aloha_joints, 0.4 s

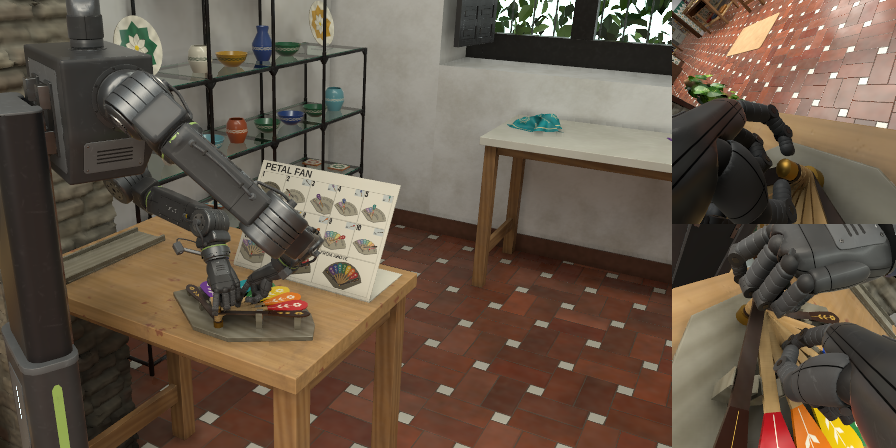R joints 37 42 -77 88 93 -61 -93, 343 -136 885, -1 1 -100, -56 83 1, 0, tips 27 66 79, 24 93 102, 4 34 54, -8 31 49, -19 32 45. L joints 22 14 -78 95 -136 54 147, 250 -110 889, 0 0 -100, 19 98 0, 7, tips 7 -25 90, 23 -51 91, 5 -38 64, -8 -34 58, -18 -33 51. Torso joints 930. Base. Camera -358 -1390 1639, 55 76 -36, 81 -58 2
[0.392, 0.250, -1.354, 1.657, -2.373, 0.940, 2.565, 0.09, 0.007, -0.025, 0.090, 0.023, -0.051, 0.091, 0.005, -0.038, 0.064, -0.008, -0.034, 0.058, -0.018, -0.033, 0.051, 0.651, 0.733, -1.352, 1.537, 1.619, -1.069, -1.621, 0.00, 0.027, 0.066, 0.079, 0.024, 0.093, 0.102, 0.004, 0.034, 0.054, -0.008, 0.031, 0.049, -0.019, 0.032, 0.045, 0.930, 0.000, 0.000, 0.000]

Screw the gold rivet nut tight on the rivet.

[0.392, 0.249, -1.354, 1.657, -2.373, 0.941, 2.565, 0.06, 0.016, -0.027, 0.089, 0.016, -0.049, 0.090, 0.005, -0.038, 0.064, -0.008, -0.034, 0.058, -0.018, -0.033, 0.051, 0.651, 0.733, -1.356, 1.537, 1.606, -1.063, -1.616, 0.00, 0.028, 0.065, 0.080, 0.023, 0.091, 0.102, 0.004, 0.034, 0.054, -0.009, 0.031, 0.050, -0.018, 0.032, 0.045, 0.929, 0.000, 0.000, 0.000]
